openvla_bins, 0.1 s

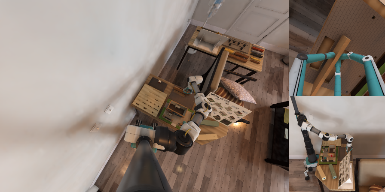R 544 -47 1268, -4 43 90, -49 78 -39, 4, tips 0 -11 197, 4 6 196, -4 6 196. Base. Camera 1212, -1 -36 -93

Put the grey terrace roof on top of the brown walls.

127 126 123 128 128 128 54 128 128 128 128 128 128 128 128 128 128 128 128
